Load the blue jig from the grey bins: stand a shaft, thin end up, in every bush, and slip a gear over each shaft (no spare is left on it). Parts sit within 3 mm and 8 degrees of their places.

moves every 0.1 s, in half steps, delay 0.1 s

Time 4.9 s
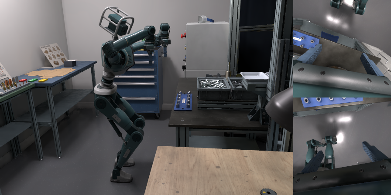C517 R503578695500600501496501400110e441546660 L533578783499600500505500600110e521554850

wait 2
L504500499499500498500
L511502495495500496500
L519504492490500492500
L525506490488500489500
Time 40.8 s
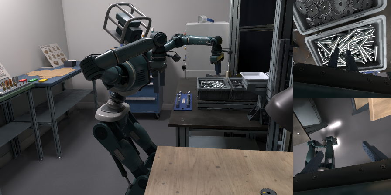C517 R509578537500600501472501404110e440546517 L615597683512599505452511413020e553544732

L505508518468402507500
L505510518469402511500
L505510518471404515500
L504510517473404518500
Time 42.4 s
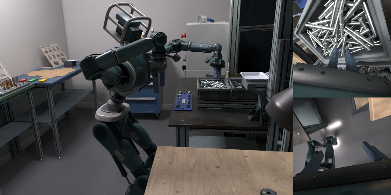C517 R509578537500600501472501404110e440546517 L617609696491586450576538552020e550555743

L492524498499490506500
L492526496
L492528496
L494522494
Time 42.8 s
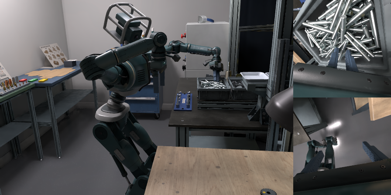C517 R509578537500600501472501404110e440546517 L616614696491586449573541555020e549557745

L492516496
L492518496
L493518497502502503480
hold
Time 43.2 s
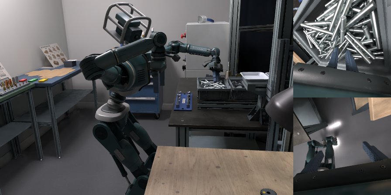C517 R508578537500600501472501404110e440546517 L615615695493586449573539555020e548557746

L495518496501502504500
hold
L496512501
L496502501e501494497
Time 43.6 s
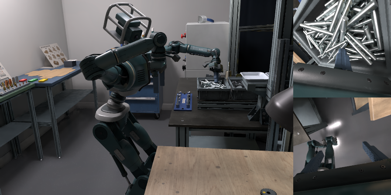C517 R508578536500600501472501404110e440546517 L615616695492585449573540555000e549558745

L496490501e499484496
L497468499506512494500e499480496
L498446501510526486500
L501434504516548474500
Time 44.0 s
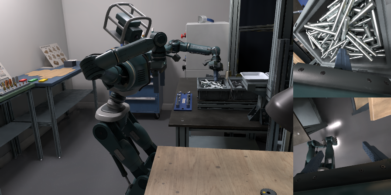C517 R509578537500600501472501404110e440546517 L614609695491588453580535549000e548554745

L503432508524568464500
L501432509529578464500
L500436507529580468500
L502448506523566477500
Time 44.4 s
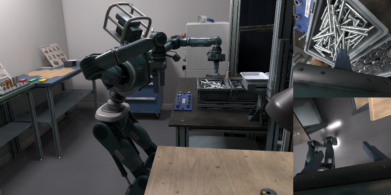C517 R509578537500600501472501404110e440546517 L615597697494596472599510510000e548548742

L502466506516546484500
L501484504509524492500
L500494500
hold
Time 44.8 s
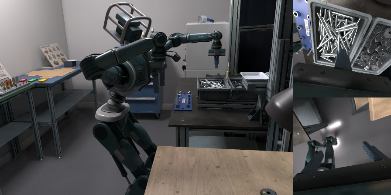C517 R509578537500600501472501404110e440546517 L615590698497599483598500481000e549544738

hold
L500500500500500500532
hold
hold
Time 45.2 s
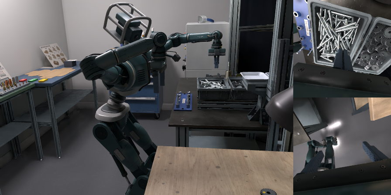C517 R509578537500600501472501404110e440546517 L615590697497599483598500481007e549544738

hold
hold
hold
hold
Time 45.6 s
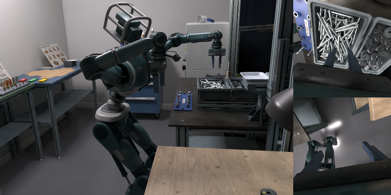C517 R509578537500600501472501404110e440546517 L615590697497599483598500481032e549543738

L499502498501512497500
L498504494503528493500e499492496
L499504488507550488500
L499504484510572483500
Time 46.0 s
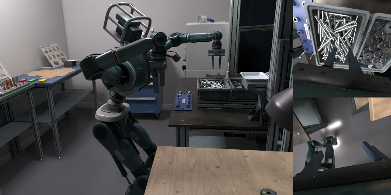C517 R509578537500600501472501404110e440546517 L615591696498599486592496462032e549542738

L498508482513586484500
L498508482514592485500
L498508479515594487500
L498506479518594488500
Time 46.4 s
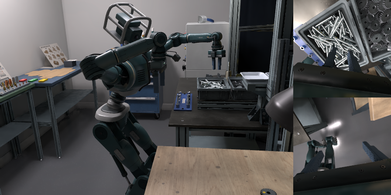C517 R509578537500600501472501404110e440546517 L614592692503600496548495413032e550543736

L498506479519594489500
L498508479519594492500e504494488
L498508479521594495500e504492485
L498506479522594497500e507496486
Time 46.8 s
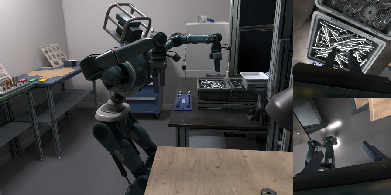C517 R509578537500600501472501404110e440546517 L614594688510599506481508402032e551542733

L498506479524594500500e509498484
L498506482526594502500e508496483
L498506482525588505500
L498504482525582505500
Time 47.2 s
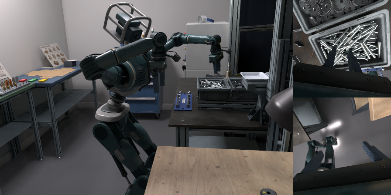C517 R509578537500600501472501404110e440546517 L614595684515598514429521433032e552542731

L500504486521564505500
L500502490515544504500
L499502496507522503500
hold
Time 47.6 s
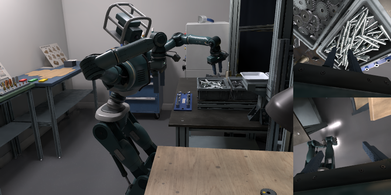C517 R509578536500600501472501404110e440546517 L613596681519596520407524471032e554541728

hold
L503500508502514503500
L504500517506530508500
L506502530509552513500
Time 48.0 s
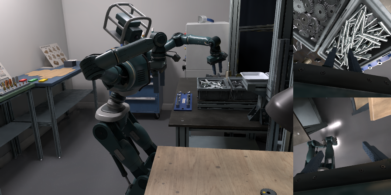C517 R509578536500600501472501404110e440546517 L614596682519596520405523479032e554542728

L510502539511574519500
L511502545512586521500e491506523
L512502550513592523500
L512502550513596523500
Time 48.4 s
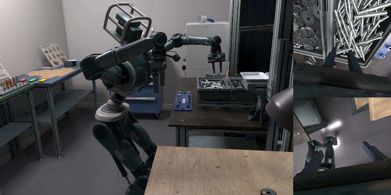C517 R509578537500600501472501404110e440546517 L616596691516597518406509534032e552544732

L512504550510596522500
L511502548509592520500
L510502544510584518500
L508502533507564514500
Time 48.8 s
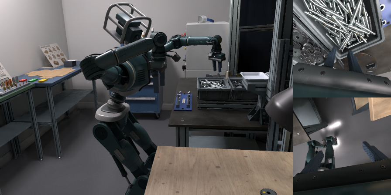C517 R509578537500600501472501404110e440546517 L618597701512598516449493586032e551547737

L505500521504544509500
L502500511503522505500
hold
L500500500500500500500
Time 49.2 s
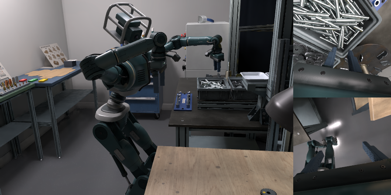C517 R509578537500600501472501404110e440546517 L619597705510598516475487596032e551548738

hold
L499500498
L487498492499494498500
L474496484495488496500
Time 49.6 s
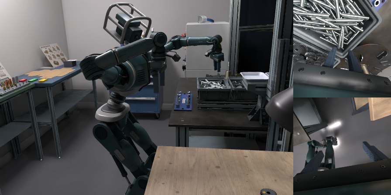C517 R509578537500600501472501404110e440546517 L619597705510598515474488596032e551548738

L453494469489478495500e477492527
L433494458486468493500
L424492452483464492500
L428492454484464494500
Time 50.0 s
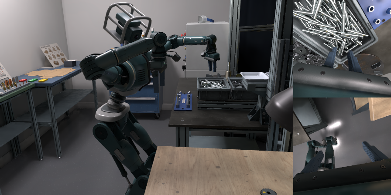C517 R509578536500600501472501404110e440546517 L605595697513599508453499589032e545547746

L444494463488472496500
L463496477491482497500
L481498489494492499500
hold
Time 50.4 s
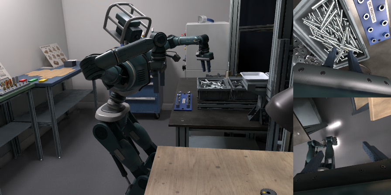C517 R509578536500600501472501404110e440546517 L597594691515599504441506581032e543548748

hold
L502500499
L499502498500500500487
L499516498503500501500
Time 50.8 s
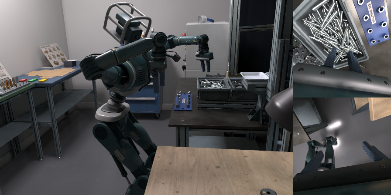C517 R509578537500600501472501404110e440546517 L597594691515599503441506581032e542548749

L498536497507500500500
L498564494511500498500e510506491
L498580494511500498500
L498576497509500499500
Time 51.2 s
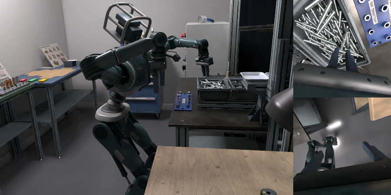C517 R509578536500600501472501404110e440546517 L596604690516598509441502581019e544549748

L497560499
L498540501502500499500
L500522500
hold
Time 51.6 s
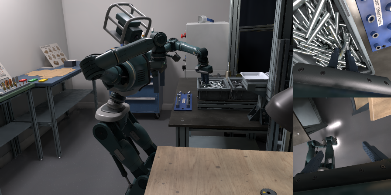C517 R509578537500600501472501404110e440546517 L596615690516598512441500581019e546552746

hold
L500506500498500501481
hold
L500504500500500500500
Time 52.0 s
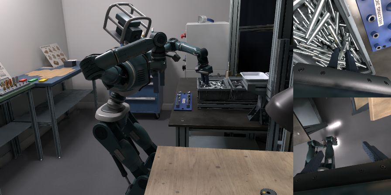C517 R509578537500600501472501404110e440546517 L596616690516598512441500581012e546552746

hold
hold
L499492498
L496476498
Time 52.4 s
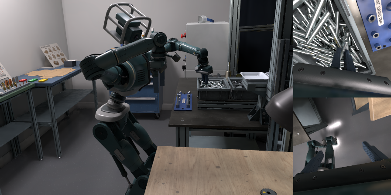C517 R509578537500600501472501404110e440546517 L596615690517598512441500581011e546552746

L493444497498492501500
L486416497498484501500e491466497
L474402493498478501500e488462496
L462406490498474504500e487462495
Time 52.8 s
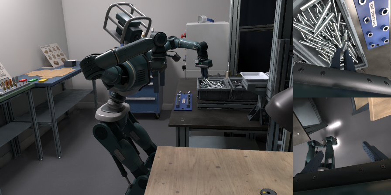C517 R509578537500600501472501404110e440546517 L593600689515598513433501574011e544546746

L460430491498476504500
L468454492499482503500
L483478497
L494494499500496500500
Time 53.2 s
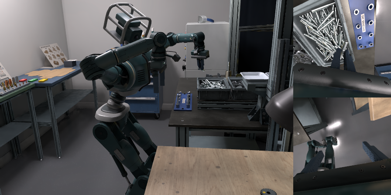C517 R509578537500600501472501404110e440546517 L586589688511598513424500565011e542542746

hold
L500500500500500500500
L497500499498500501500
L488500496490494500500
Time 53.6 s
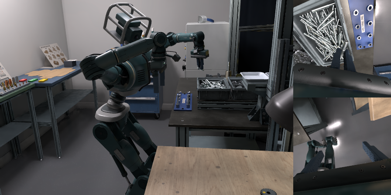C517 R509578536500600501472501404110e440546517 L586589688511599513423500564011e542542746

L474502491479486497500
L456510481461474495500
L442520474446466495500
L437532475435460500500
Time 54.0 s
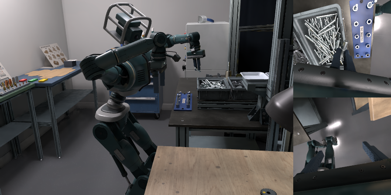C517 R509578536500600501472501404110e440546517 L577591684514598489414517548011e535550756

L442546474431458505500
L452558475429460512500
L463564477429462516500
L473568482431466523500
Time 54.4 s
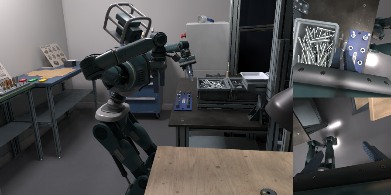C517 R509578537500600501472501404110e440546517 L568600680516586451404526513011e522565768

L480572485430470525500e403568527
L487574487437476525500
L492572491448482523500e457518507
L499568498467488515500e488494503
